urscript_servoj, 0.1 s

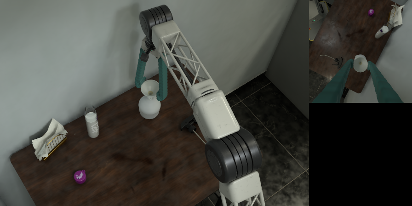R joints -35 36 55 0 87 60, 862 560 189, 1 1 -100, 42 91 1, 79. Torso joints 187. Camera -123 440 1700, 52 5 -85, 17 -98 4
servoj([-0.6086, 0.6361, 0.9663, 0.0022, 1.5266, 1.0400])
rq_move(149)
set_torso([0.187])

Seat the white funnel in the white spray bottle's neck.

rq_move(155)
